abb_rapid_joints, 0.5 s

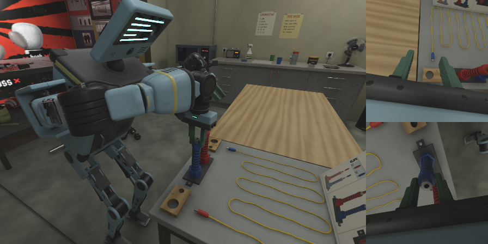R joints 137 17 -95 86 -74 91 167, 528 -48 157, -1 0 -100, -99 15 1, 32. L joints 126 65 -73 135 63 -81 -118, 515 249 235, 76 -9 -65, -14 -99 -2, 50. Torso joints 352. Base. Camera 721 -535 497, -41 80 -45, 89 46 1
T_ROB_R: MoveAbsJ [137.0,17.1,-94.9,85.8,-74.3,91.3,166.8], vmax, fine, tool0;
T_ROB_R: g_MoveTo 32.1;
T_ROB_L: MoveAbsJ [126.3,65.0,-73.1,134.5,62.9,-80.7,-118.3], vmax, fine, tool0;
T_ROB_L: g_MoveTo 50.1;
Set_torso [352.5];
Set_base [0.0,0.0,0.0];

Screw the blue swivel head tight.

T_ROB_R: MoveAbsJ [136.9,17.1,-95.0,85.8,-74.3,91.2,167.6], vmax, fine, tool0;
T_ROB_R: g_MoveTo 47.1;
T_ROB_L: g_MoveTo 42.1;
Set_base [0.1,-0.2,0.0];
